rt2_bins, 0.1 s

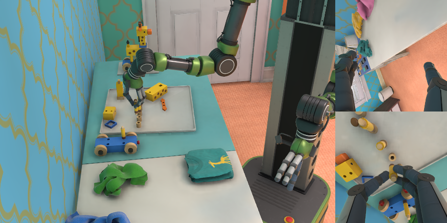R 445 -532 106, 1 0 -100, -16 99 0, 4, tips 0 -10 145, 12 12 146, -12 9 146. L 599 221 178, 75 0 -66, -66 0 -75, 126, tips 0 75 145, 12 -74 147, -12 -74 147. Base. Camera 1478 479 1029, -65 -52 -56, -61 79 -4

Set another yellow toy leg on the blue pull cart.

0 145 129 130 128 128 128 255 128 128 128 128 128 128 128 128 128 128 128 128 128 128 128 0 128 128 128 128 128 128 128 128 128 128 128 128
